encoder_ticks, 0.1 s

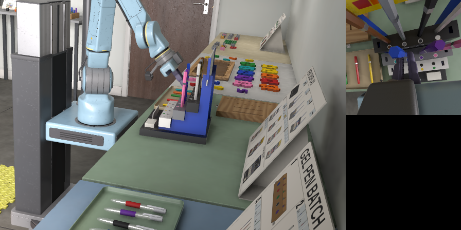R joints 65 3 25 125 49 36 -98, 445 -215 154, 68 3 -73, 5 -100 1, 8. Torso joints 331. Base. Camera 667 -1573 494, -17 93 -31, 97 21 9
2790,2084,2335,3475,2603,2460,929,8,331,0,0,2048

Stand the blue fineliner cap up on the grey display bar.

2788,2090,2336,3481,2619,2451,915,0,331,0,0,2048
